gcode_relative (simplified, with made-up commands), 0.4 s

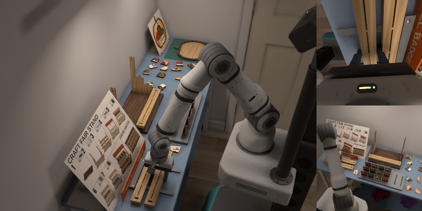R 386 305 798, 1 -1 -100, 99 13 1, 46. Camera 1 1181 2010, 31 -69 -65, -92 -40 -1

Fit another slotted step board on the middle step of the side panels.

G91 G1 X0.0 Y0.0 Z0.0 A0.0 B0.0 C0.0 S30.7
